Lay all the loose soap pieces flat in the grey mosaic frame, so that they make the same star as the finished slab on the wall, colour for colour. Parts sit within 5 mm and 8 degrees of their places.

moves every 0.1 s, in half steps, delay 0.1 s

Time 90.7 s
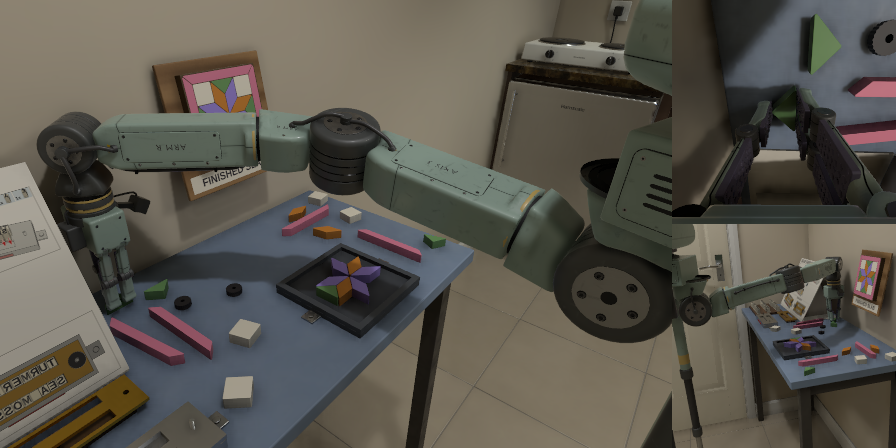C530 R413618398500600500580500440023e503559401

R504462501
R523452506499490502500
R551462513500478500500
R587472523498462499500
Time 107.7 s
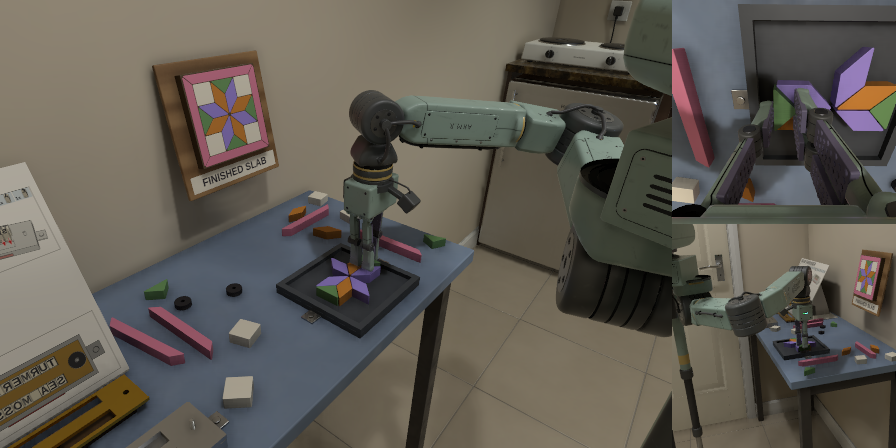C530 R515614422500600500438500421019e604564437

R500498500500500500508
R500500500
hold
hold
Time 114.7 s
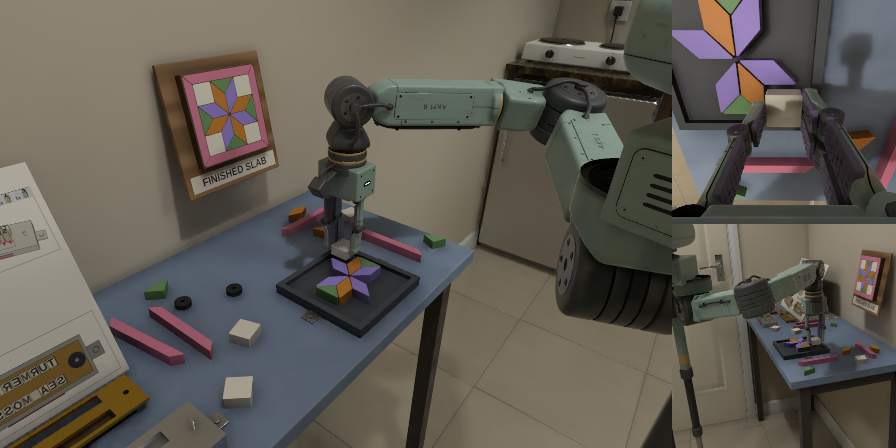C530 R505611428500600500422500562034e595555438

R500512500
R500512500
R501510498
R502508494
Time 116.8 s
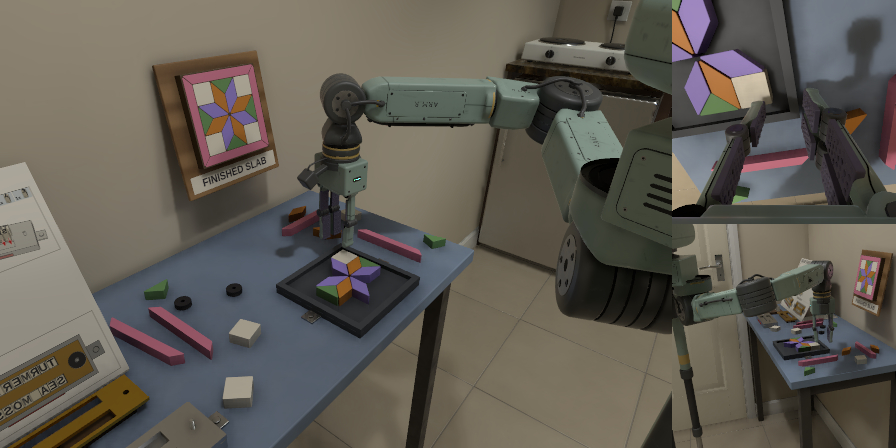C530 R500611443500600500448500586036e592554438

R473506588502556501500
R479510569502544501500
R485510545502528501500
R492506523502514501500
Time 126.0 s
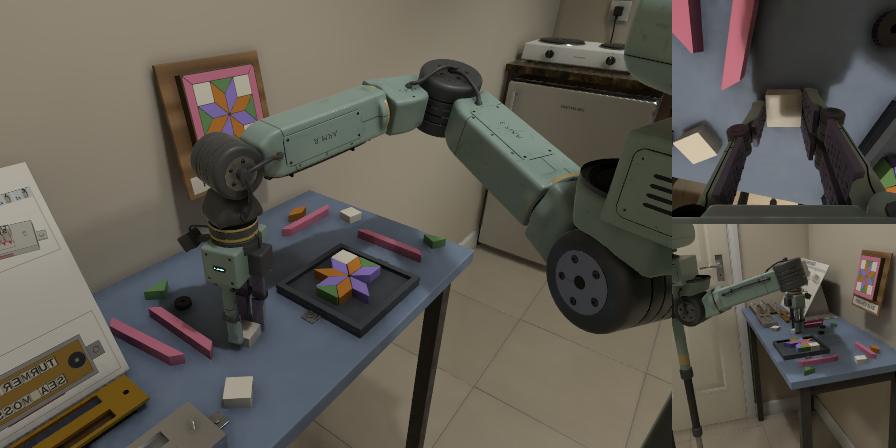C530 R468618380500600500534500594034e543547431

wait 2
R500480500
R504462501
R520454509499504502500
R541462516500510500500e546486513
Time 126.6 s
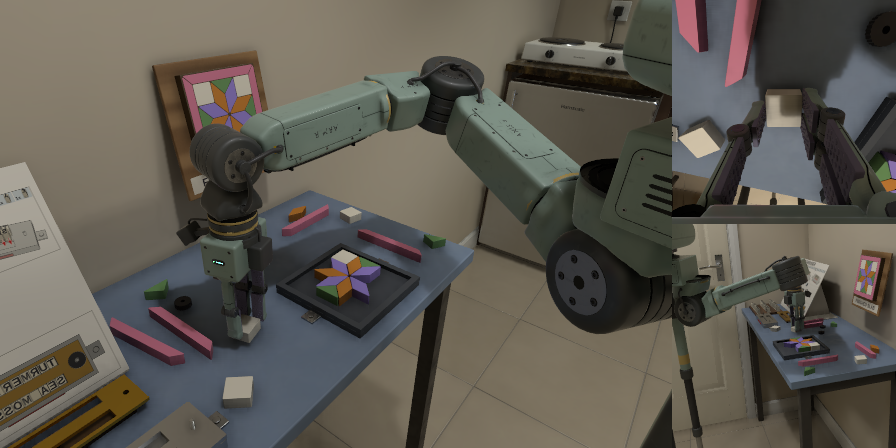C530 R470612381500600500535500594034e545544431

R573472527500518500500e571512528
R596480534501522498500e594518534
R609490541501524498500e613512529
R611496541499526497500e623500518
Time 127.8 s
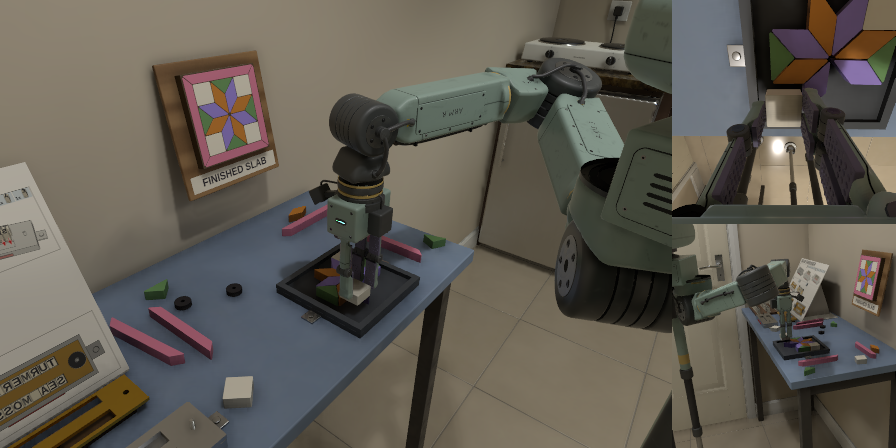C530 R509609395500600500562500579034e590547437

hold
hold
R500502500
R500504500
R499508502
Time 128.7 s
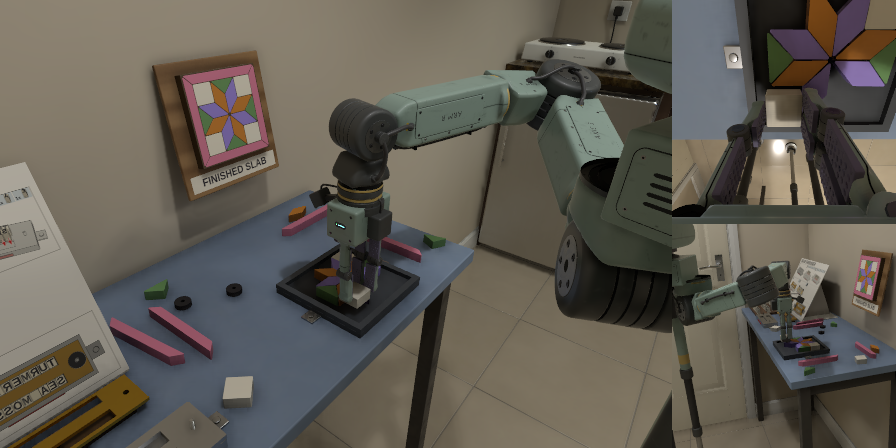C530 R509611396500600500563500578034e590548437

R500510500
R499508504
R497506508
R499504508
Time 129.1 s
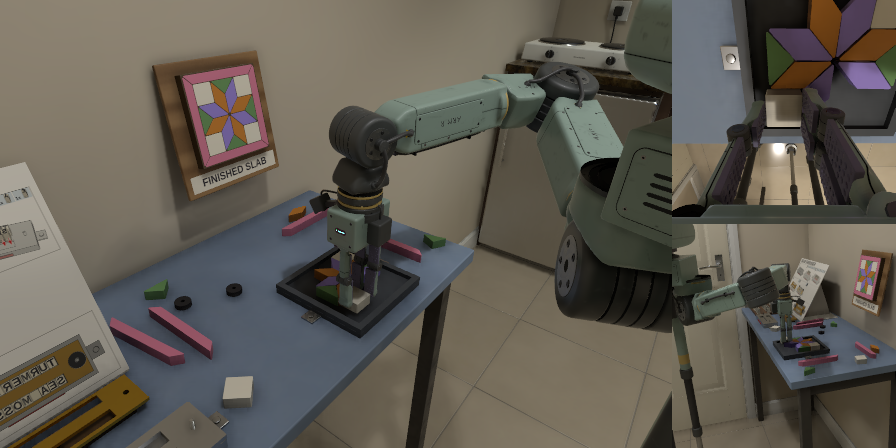C530 R509614396500600500563500578034e590549437

hold
hold
hold
R500500500500500500510
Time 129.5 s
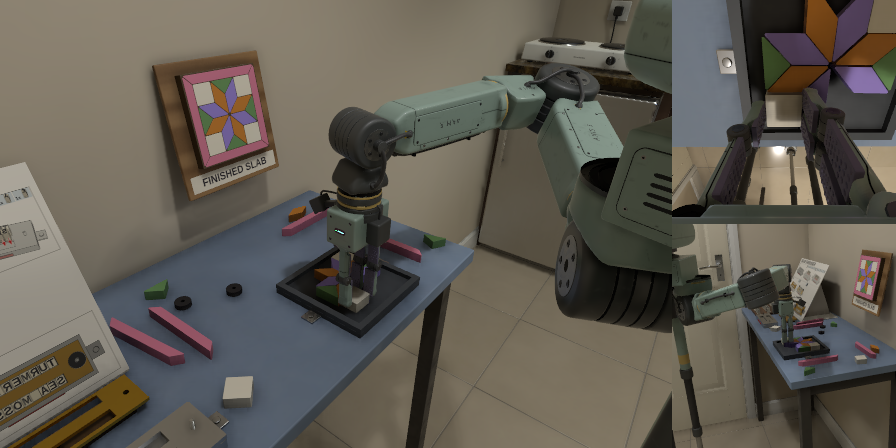C530 R509614397500600500563500578034e590549437

R500500500500500500508
hold
hold
hold
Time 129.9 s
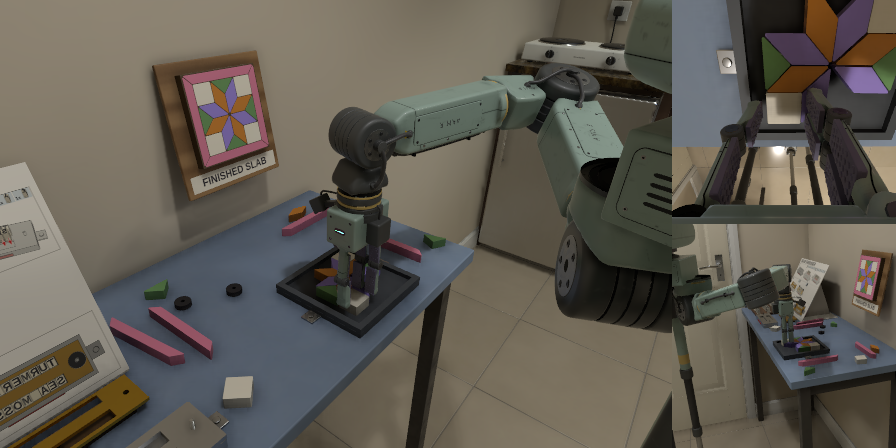C530 R509614397500600500563500578042e590549437

hold
R500490500500500500505
R497482497500502500500
R484484480500510500500
R463490458498522499500
R442494434500534500500
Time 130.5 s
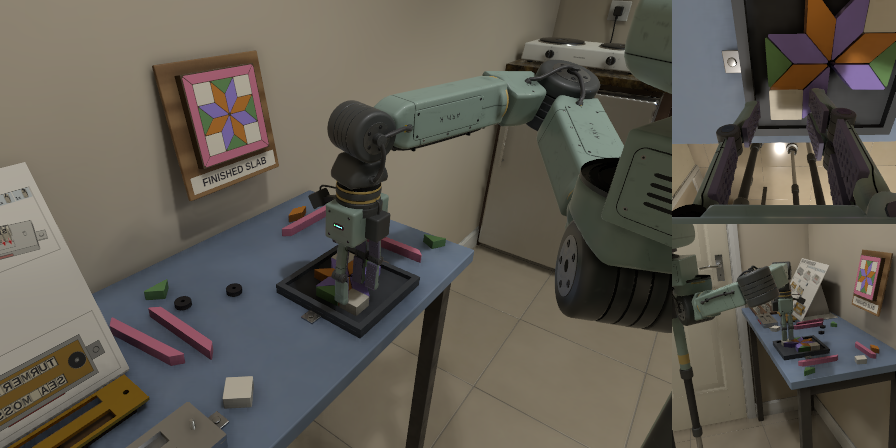C530 R507611394500600500566500575047e584546437

R430496419500542500500e382486494
R423498409500546500500e366504491
R419500409499548502500e365506480
R421500410499548502500e370512471
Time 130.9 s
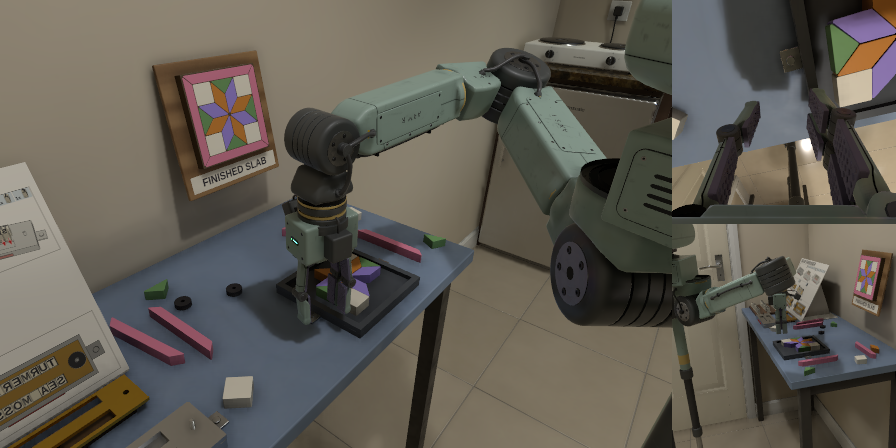C530 R492610378501600500585499552047e558544435

R422502411499548502500e377510463
R426504414499546502500e389500454
R431506422499542502500
R450508441499532502500
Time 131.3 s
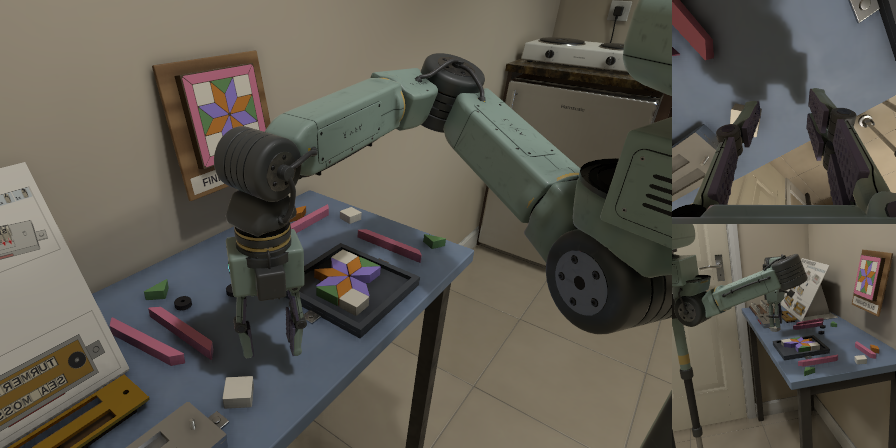C530 R477611360500600500598499522047e535544425

R468510464499522502500
R483506482
hold
hold
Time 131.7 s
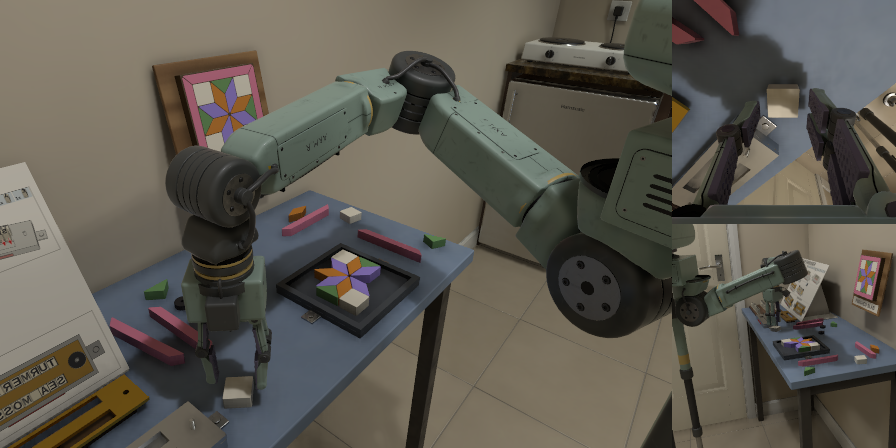C530 R471612353500600500600500509047e529543421

hold
R501512503
R501524503
R501530503
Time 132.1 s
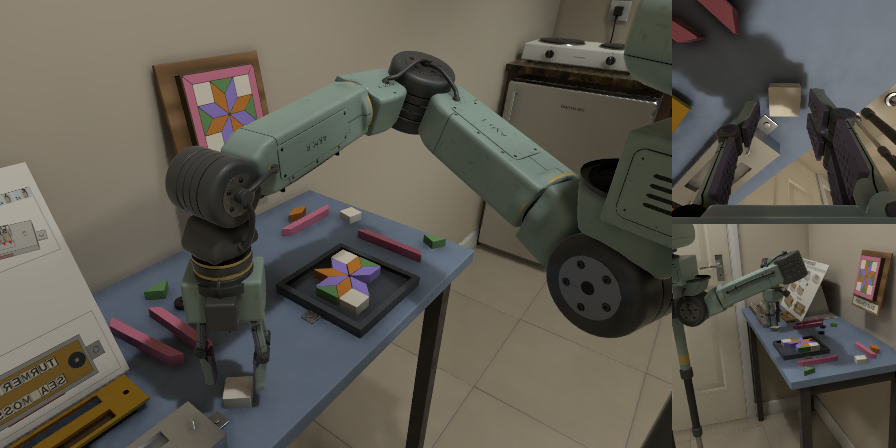C530 R471615353500600500600500509047e529544422

R500524500
R500514500
hold
hold
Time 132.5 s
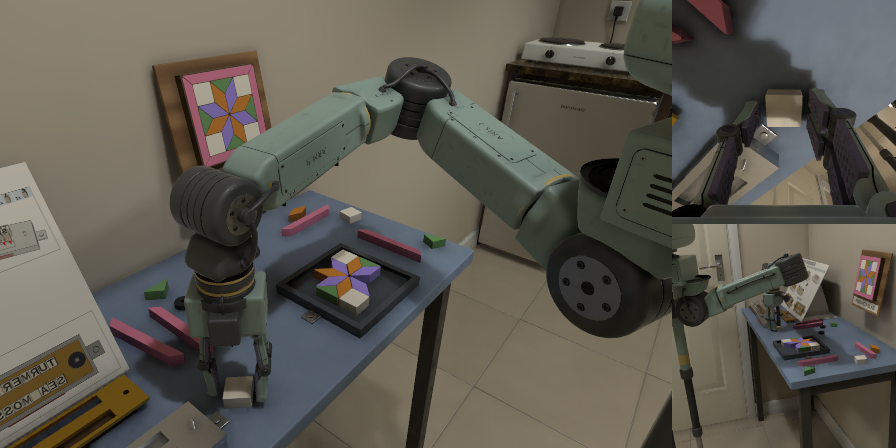C530 R471618353500600500600500509047e529546422

hold
R500500500500500500479
hold
hold
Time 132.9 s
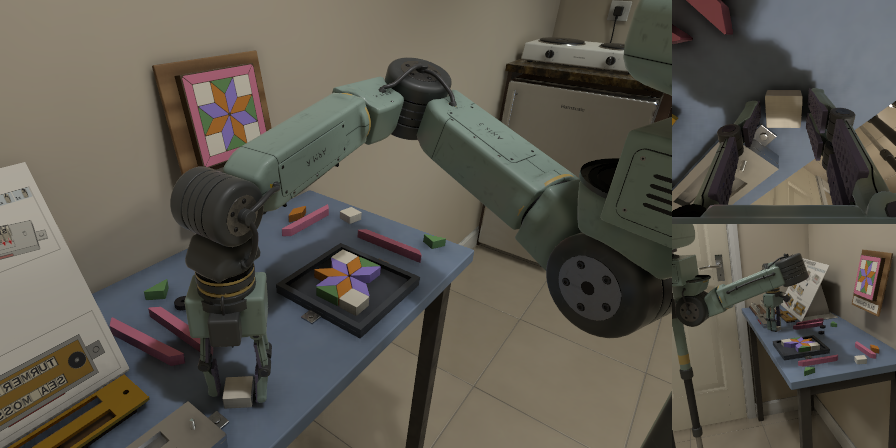C530 R471618353500600500600500509036e529546422

hold
hold
hold
hold
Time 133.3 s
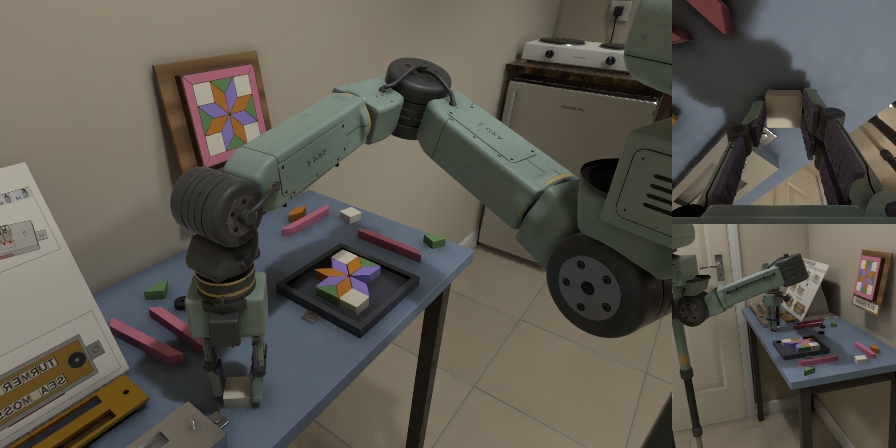C530 R471618353500600500600500509034e529546422

hold
R500480500
R501460504
R508454522500508500500
R516460547501518498500
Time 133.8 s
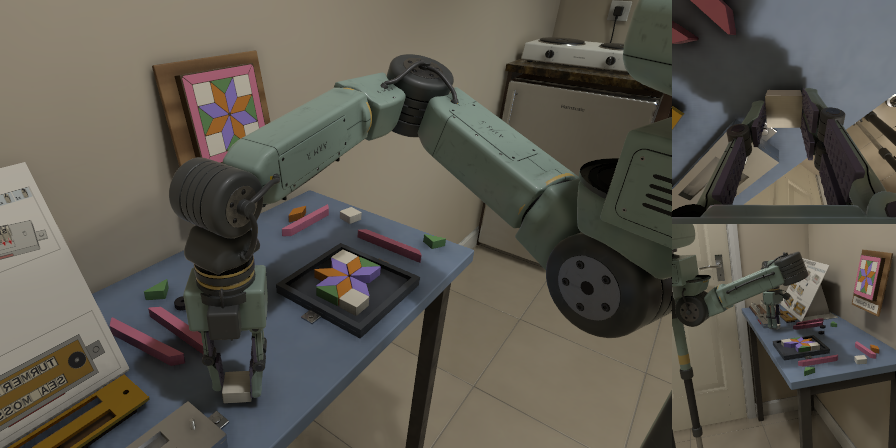C530 R471612355499600500600501507034e531543423

R528472579499530497500e569502540
R537480603498540499500e587528555
R543490618500546500500e602530555
R542496620503546499500
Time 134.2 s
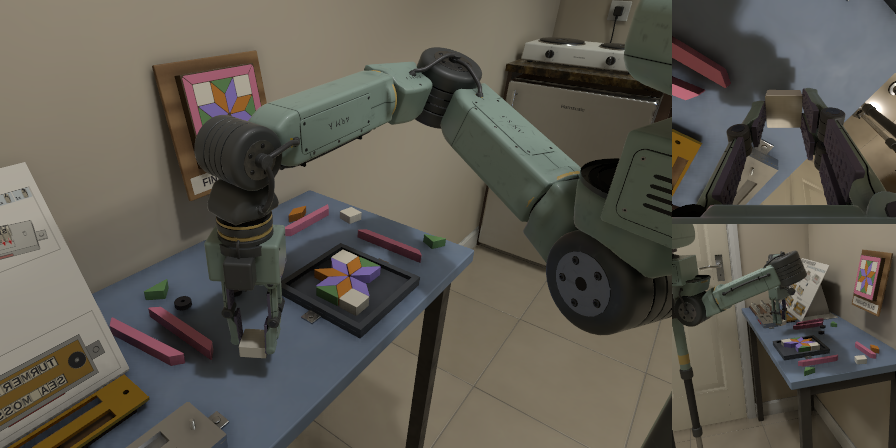C530 R478607374499600499598500481034e548546432

R541500622503546499500
R540502619501546498500
R540504615500544500500
R536506601500540500500
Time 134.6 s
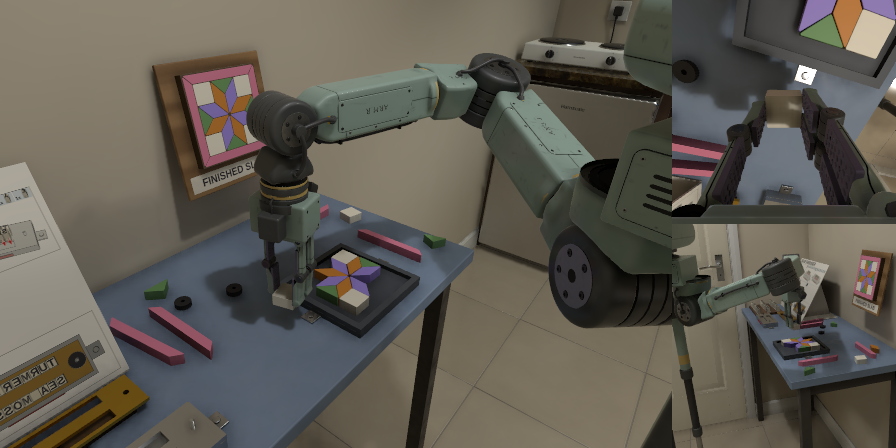C530 R487608398500600499587500451034e569546437

R528508579503530499500
R520510553503520499500e535506503
R509506524503510499500e514506503
R503502509500504500500
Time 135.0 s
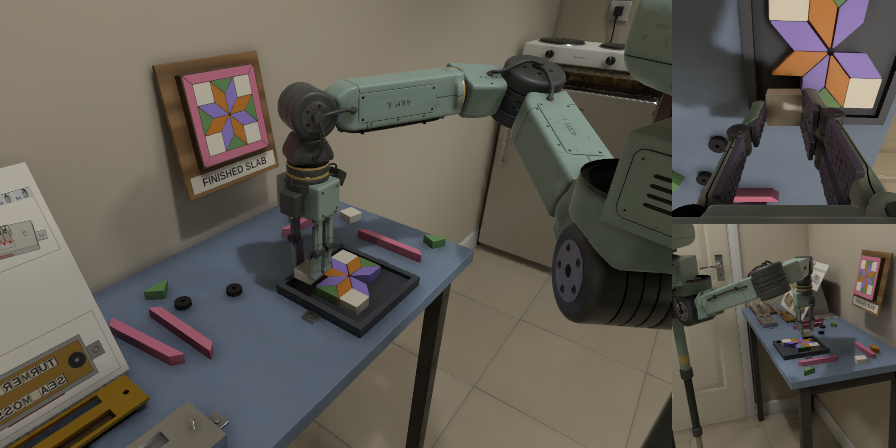C530 R491609410500600500578500438034e577547438

hold
hold
R499502497
R501504498
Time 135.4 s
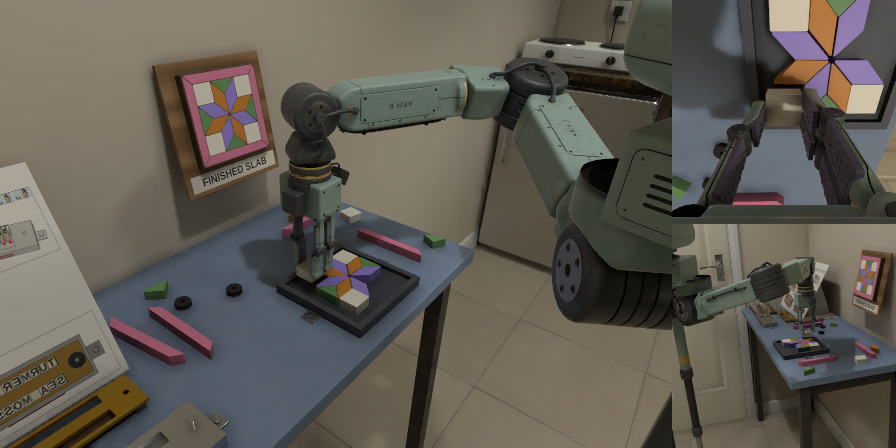C530 R491609410500600500578500438034e577547438

R500508500
R500510500
R500512500
R500510500
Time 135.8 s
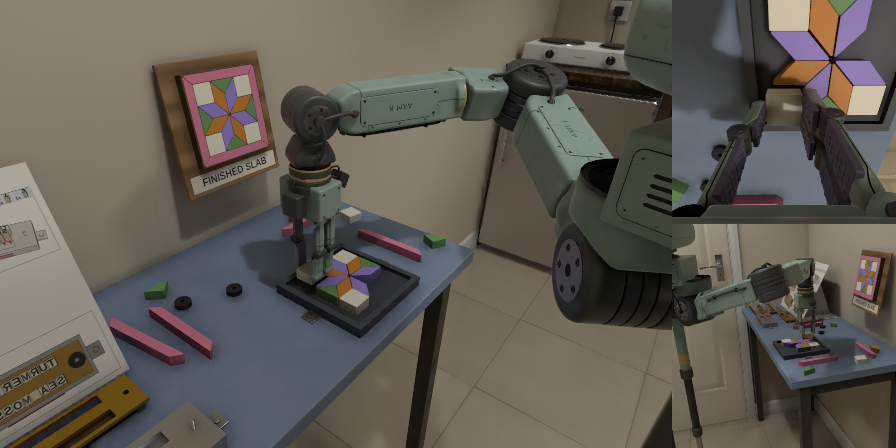C530 R491611410500600500578500438034e577548438

R500510500
R501512498
R504510499
R508508501
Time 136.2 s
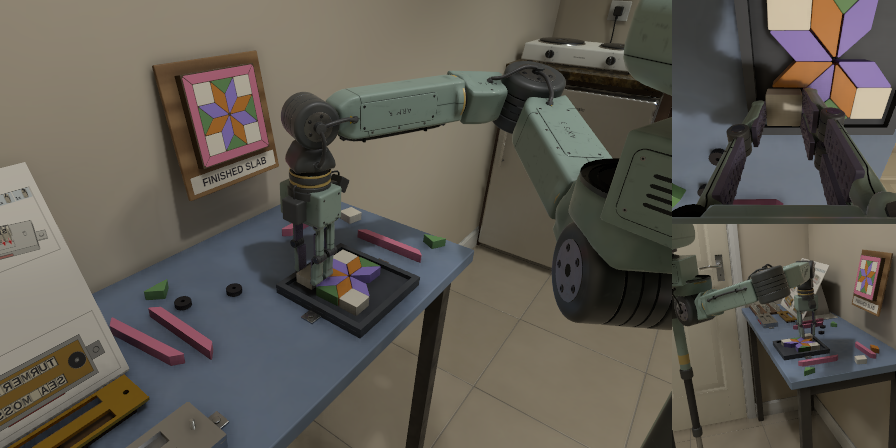C530 R491613410500600500578500438034e578549438

hold
hold
hold
R500500500500500500510
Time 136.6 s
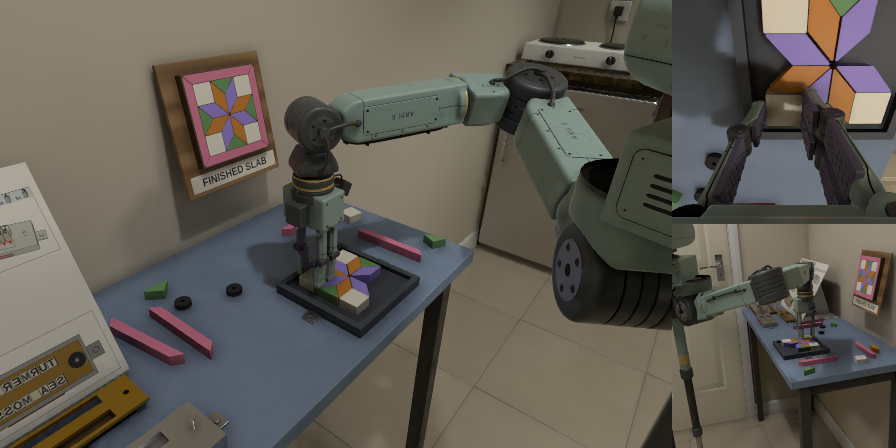C530 R492614410500600500578500438034e578549438

R500500500500500500508
hold
hold
hold
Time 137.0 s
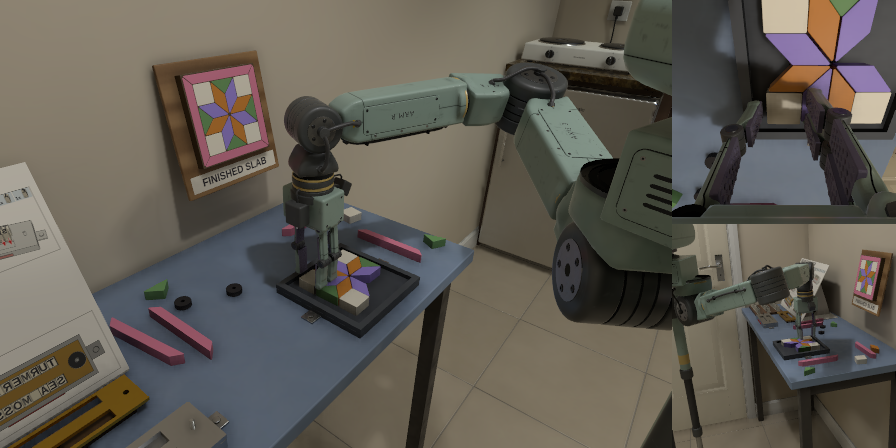C530 R492614410500600500578500438042e578549438

hold
R500490500500500500490
R496482501
R471482499
R441490495500498500500
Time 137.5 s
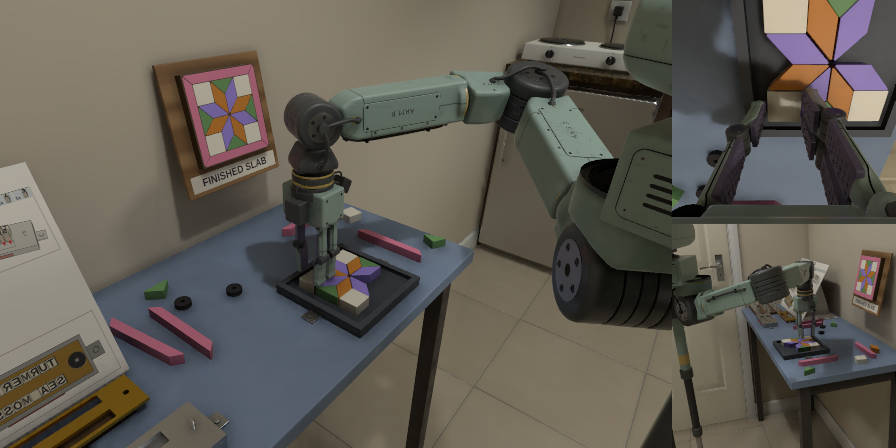C530 R490611410500600500578500438032e576548438

R406496492
R383498490502498501500
R371498488502498501500
R369500488502496501500e375516469
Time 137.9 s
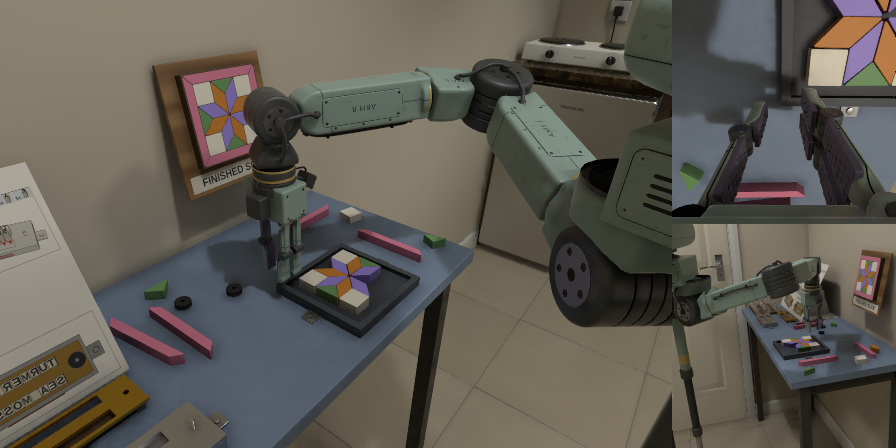C530 R468610408501600500579499439032e554548435

R365500486
R365502486
R377504490501498503500
R387506491
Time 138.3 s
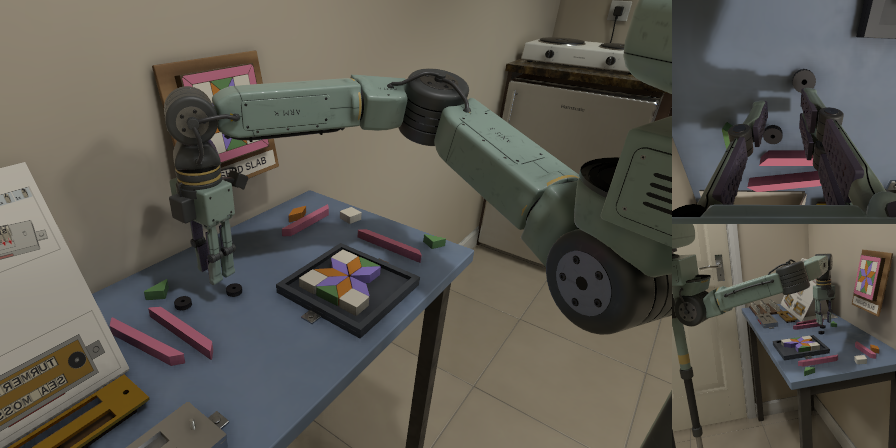C530 R442611406501600500580499440032e529552425

R413510494501498503500
R442510495
R471506499
hold
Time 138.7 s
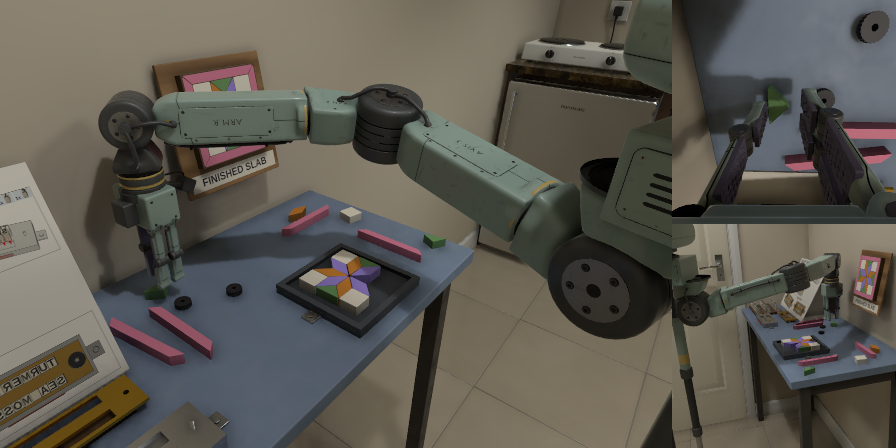C530 R428612405501600500581499441032e517555417

hold
hold
R500512500
R501524503500502500500
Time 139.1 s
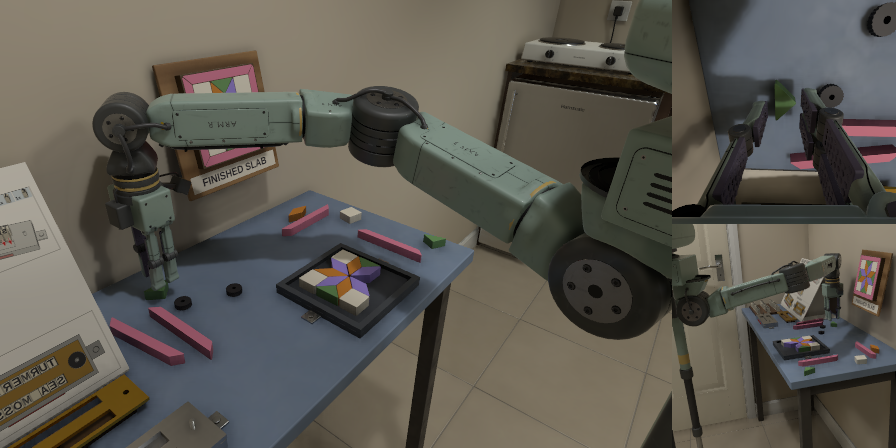C530 R428613405500600500581500441032e518555417

R501530503
R500522500
R500512500
R500506500
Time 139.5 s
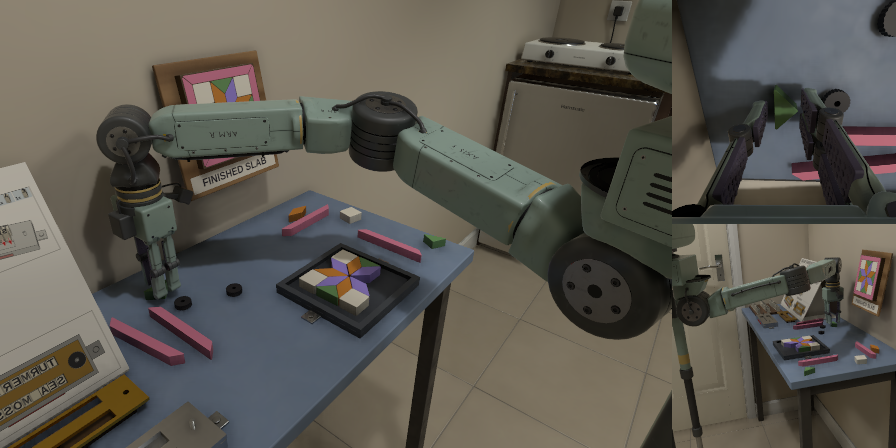C530 R428618405500600500580500440032e518557417

hold
R500500500
R500498500500500500479
hold
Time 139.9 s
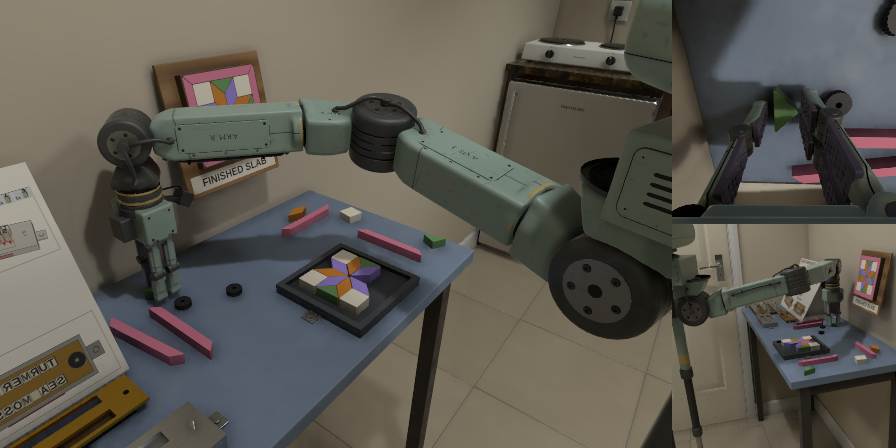C530 R428618405500600500580500440031e518557417

R500500500
hold
hold
hold
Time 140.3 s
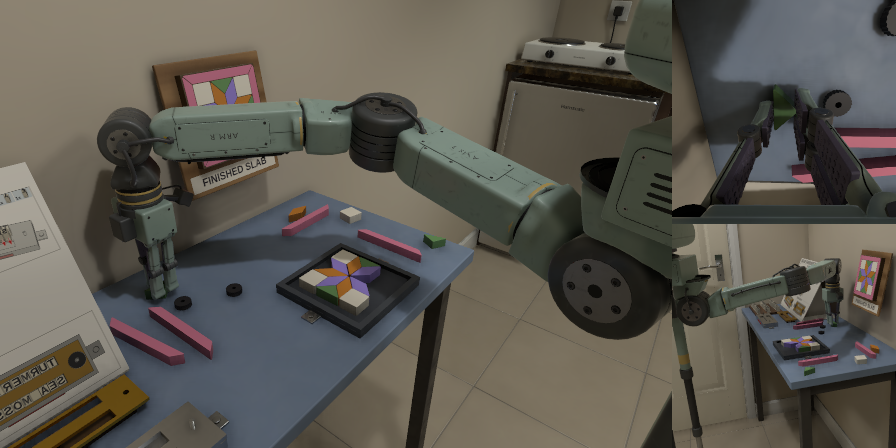C530 R428618405500600500580500440020e518557417

hold
hold
R500480500
R504462501
R521454505
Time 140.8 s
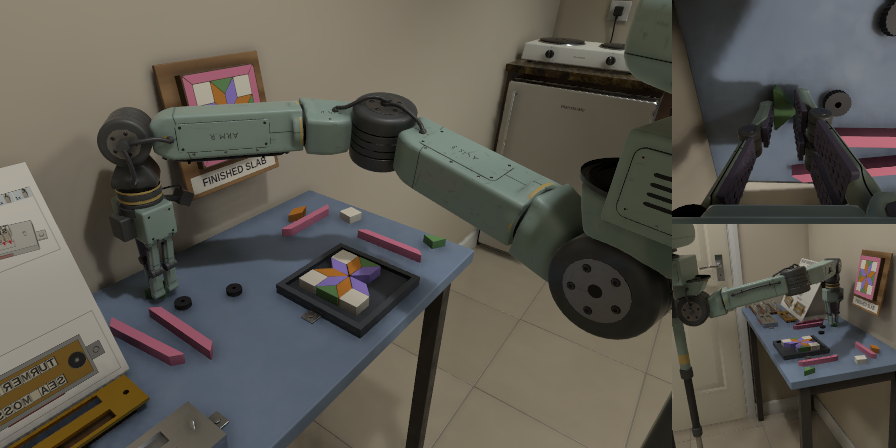C530 R429614405500600500580500440019e518555417

R545460511
R578472520500502500500
R604480524
R619488528498502499500
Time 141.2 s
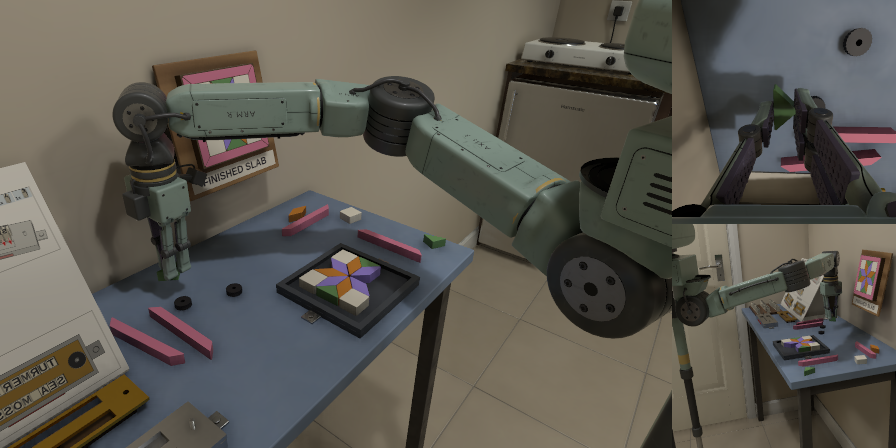C530 R443608408499600501580501440019e532550426

R619494528e613490553
R619498528e614496545
R618502525499502497500e611498535
R619502528
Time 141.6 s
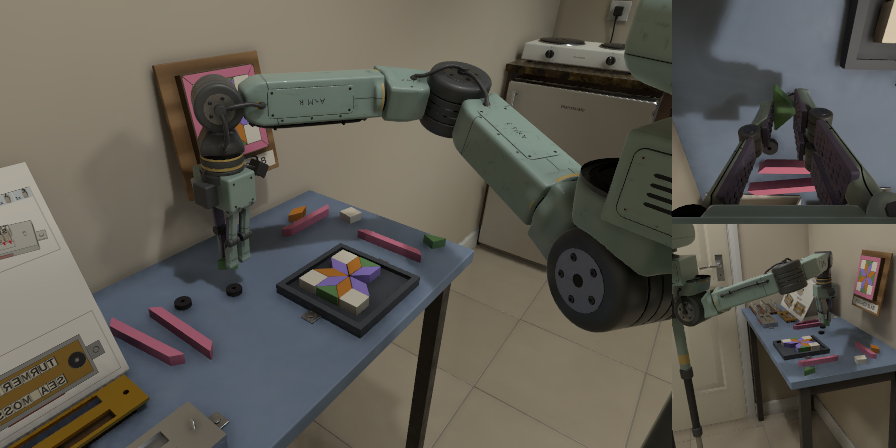C530 R464607413499600501579501439019e555548435

R621502528
R612504525
R602506522499502497500
R576508517
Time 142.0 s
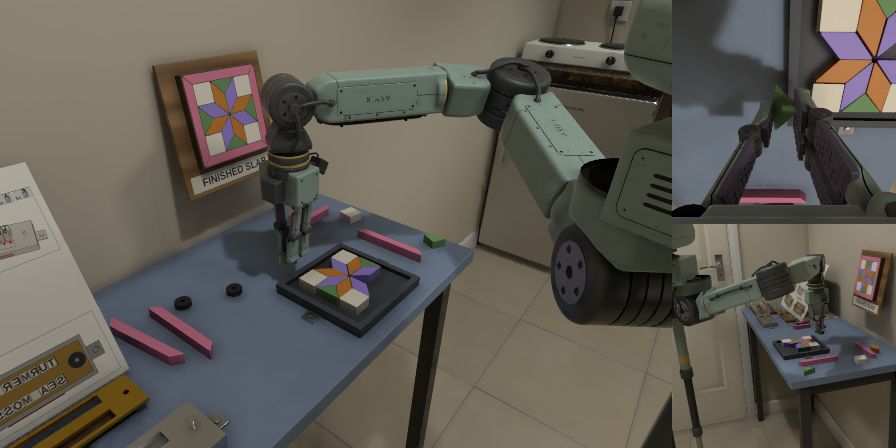C530 R488608418499600501579501438019e579547438

R551510513
R525508506
hold
hold
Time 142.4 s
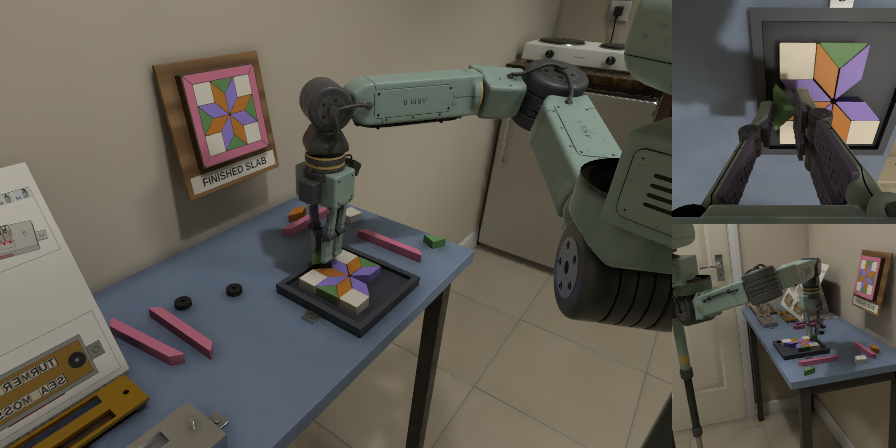C530 R497609420500600500578500438019e586548437

hold
R500502500
R500504500
R500508500
R500510500
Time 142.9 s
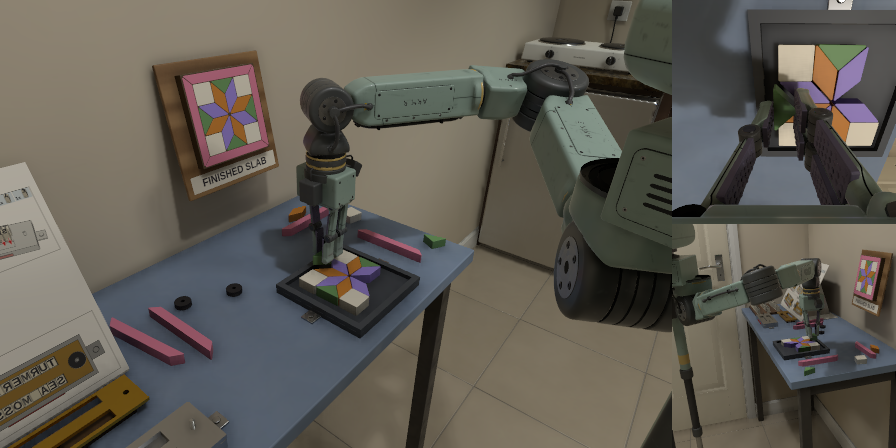C530 R497610420500600500578500438019e586548438

R500512500
R501512498
R501512498
R503510499
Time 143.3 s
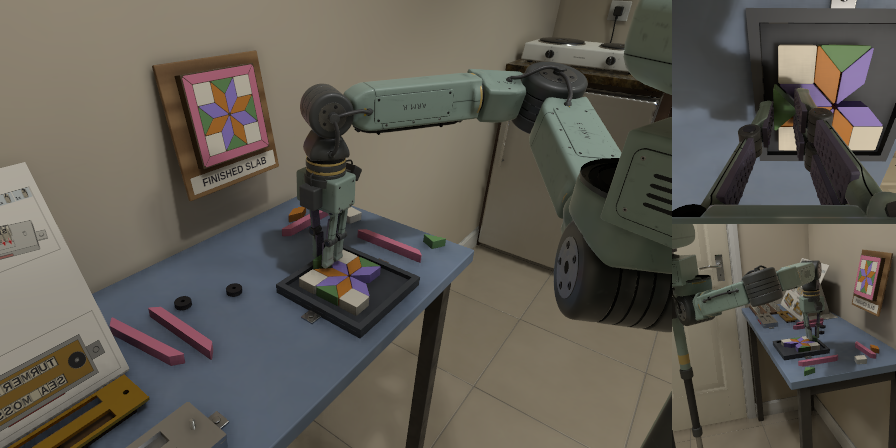C530 R497613420500600500578500438019e586549438

R503508497
R505506497
R503502499
hold
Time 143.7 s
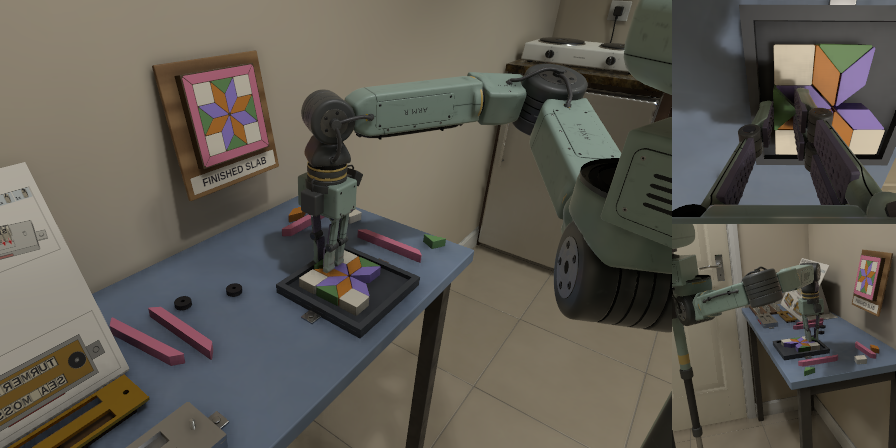C530 R498614420500600500578500438019e586549438

hold
R500500500500500500510
R500500500500500500508
hold
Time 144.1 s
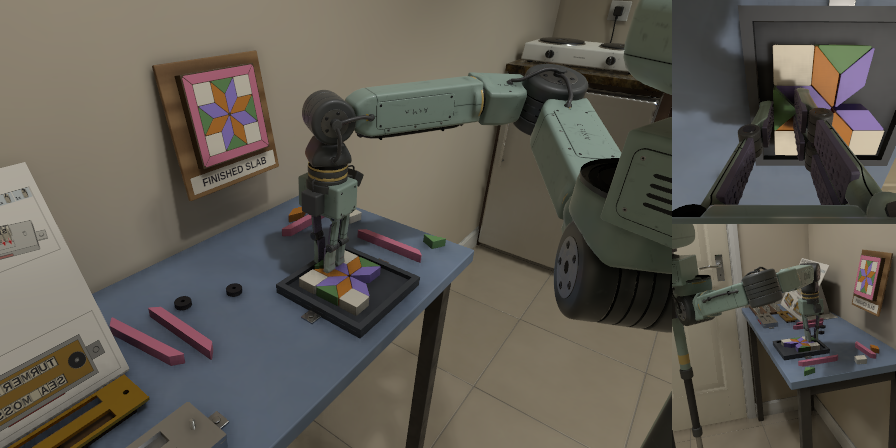C530 R498614420500600500578500438024e586549438

hold
hold
hold
R500490500500500500494
R499482504
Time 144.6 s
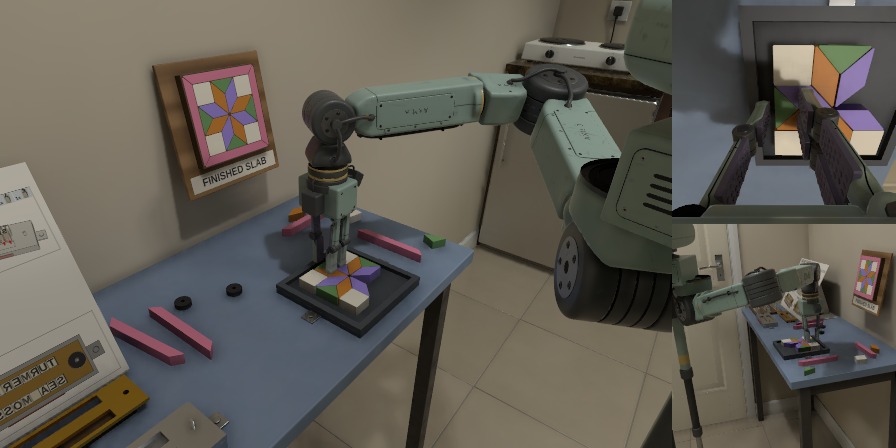C530 R498613420500600500578500438024e586549438

R496484524
R494492549e501510503
R488496578
R485496601
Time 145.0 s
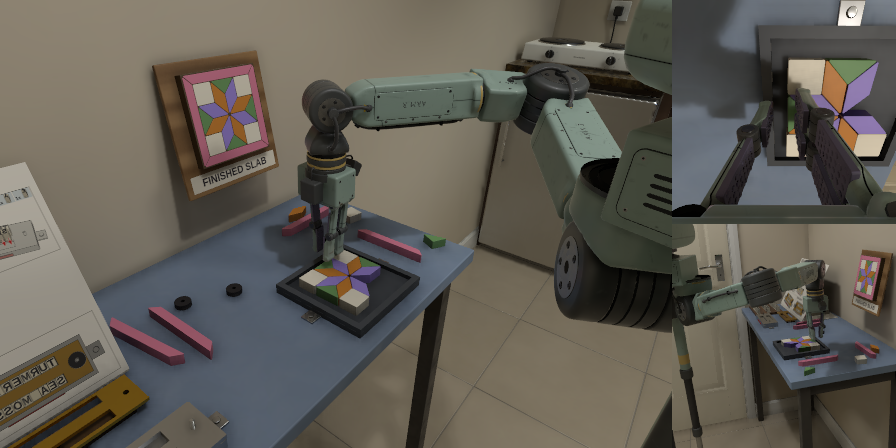C530 R496611432500600500578500438021e586550438

R483498608
R484500611
R484502611
R484502611
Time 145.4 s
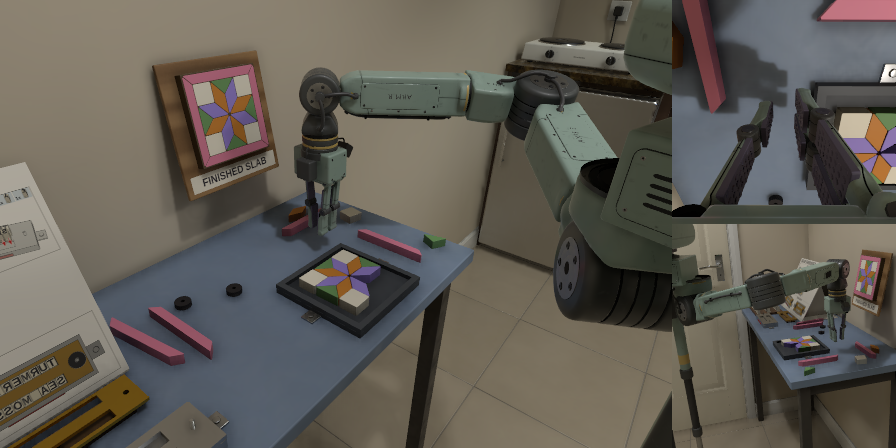C530 R493611451500600499578499438021e582552439

R484504604
R485506594
R488508572
R492510550
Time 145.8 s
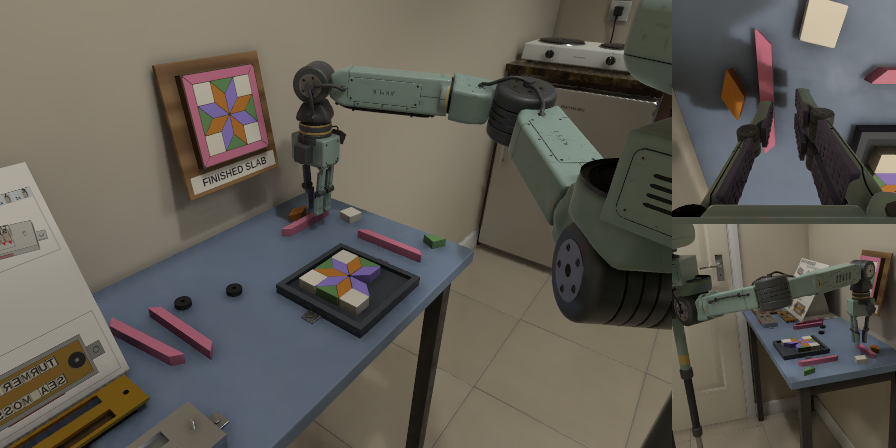C530 R490612470500600499578499438021e575555440

R496508524
R499502508
hold
hold
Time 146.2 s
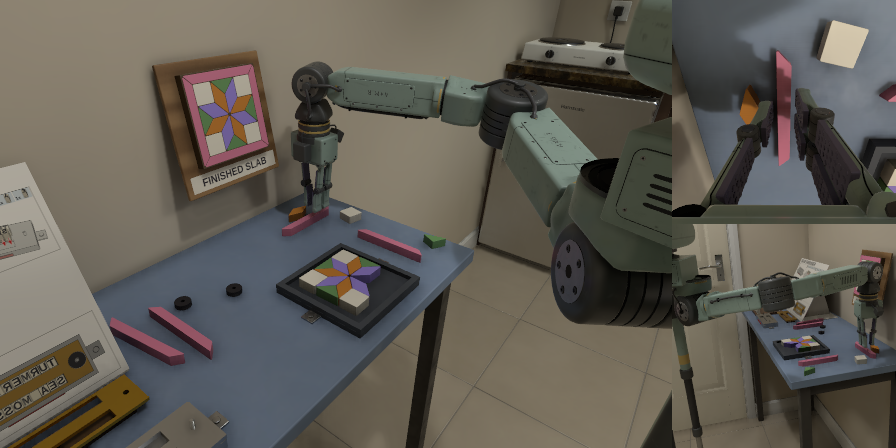C530 R490612473500600500578500438021e574556440

R500512500
R501524503
R501528503
R502524501
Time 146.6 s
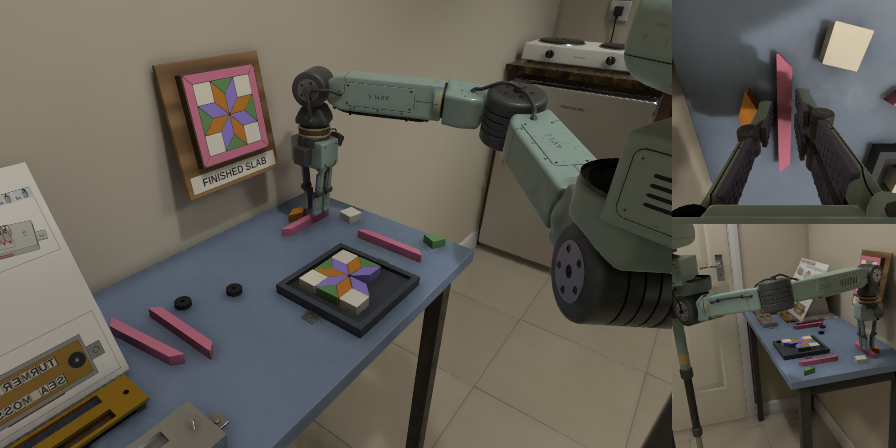C530 R490616474500600500578500438021e574557440

R501514498
hold
hold
R500500500
R500500500500500500487
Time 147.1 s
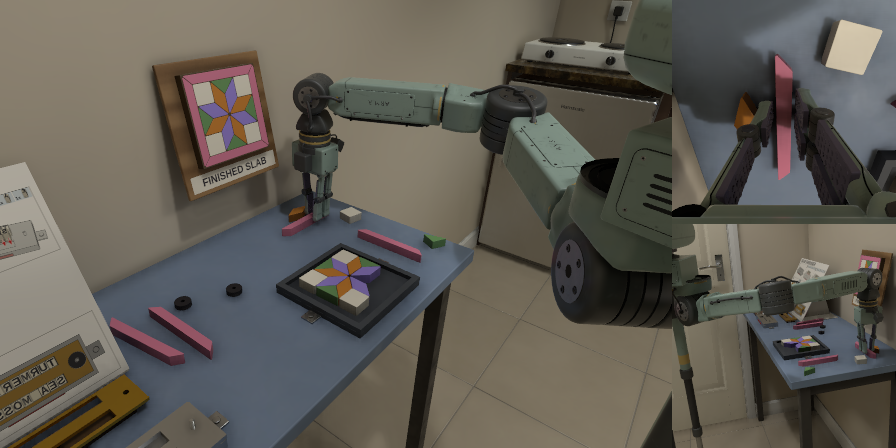C530 R490618474500600500578500438021e574558440

hold
hold
hold
hold
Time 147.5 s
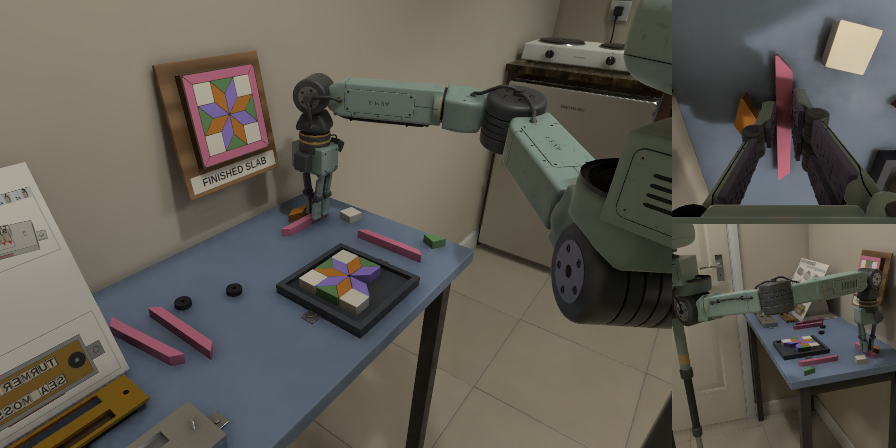C530 R490618474500600500578500438015e574558440

hold
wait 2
R500480500
R501460496
R503452478
